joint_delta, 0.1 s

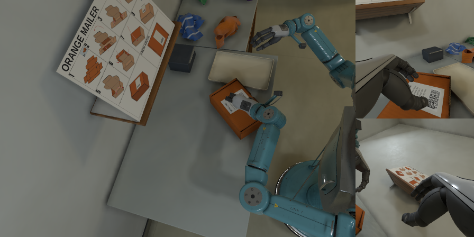R joints 10 33 44 103 -63 67 115, 483 -417 984, 74 50 -45, 31 34 89, 44, tips 15 17 124, 21 76 126, 4 76 125. L joints 85 -2 -86 97 17 -73 112, 511 -201 907, 18 -57 -80, -98 0 -22, 50, tips 14 -12 124, 21 -76 125, 4 -78 126. Torso joints 204. Base. Camera 437 335 1906, 28 -35 -89, -94 -28 -18

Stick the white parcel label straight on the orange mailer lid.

R499499499499499500499501t500500500i500500500m500500500 L517595516596532493489495t502496501i500499500m500501500
